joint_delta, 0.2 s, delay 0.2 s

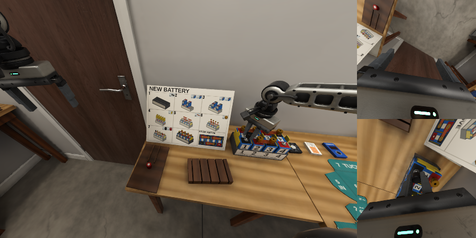R joints 106 72 -123 104 -89 72 -82, 404 -380 136, 0 0 -100, 93 38 0, 21. L joints 107 53 -94 83 -81 101 -149, 490 320 322, 0 0 -100, 0 100 0, 110. Torso joints 459. Base. Camera 122 -14 539, 73 -13 -67, -17 -98 0

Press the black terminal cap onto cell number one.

R485496497497493484504489 B500500500
